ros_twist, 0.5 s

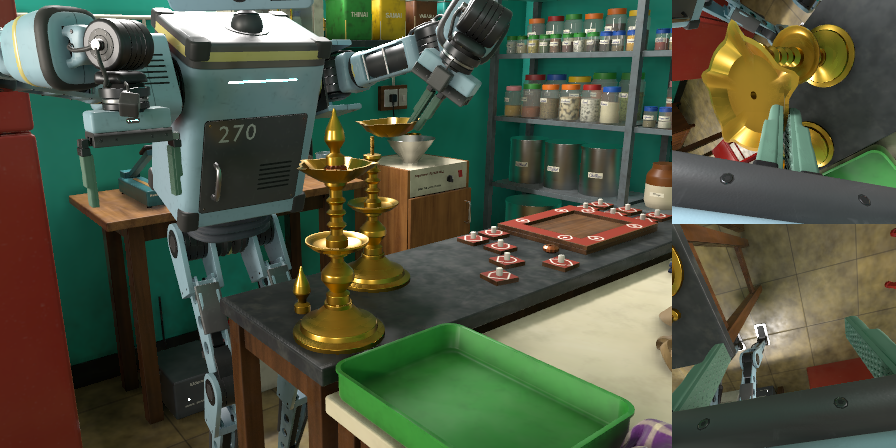R 477 -399 264, 0 0 -100, 0 -100 0, 110. L 524 111 333, -50 -25 -83, 72 40 -56, 4. Base. Camera 1362 -653 449, -79 55 -26, 57 82 -2

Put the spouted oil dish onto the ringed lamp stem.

right_twist: {linear: {x: 0.000, y: 0.000, z: 0.000}, angular: {x: 0.00, y: 0.00, z: 0.00}}
right_gripper: {position: 0.110}
left_twist: {linear: {x: -0.096, y: -0.016, z: 0.000}, angular: {x: 0.00, y: 0.01, z: -0.32}}
left_gripper: {position: 0.000}
cmd_vel: {linear: {x: 0.000, y: 0.000}, angular: {z: 0.000}}
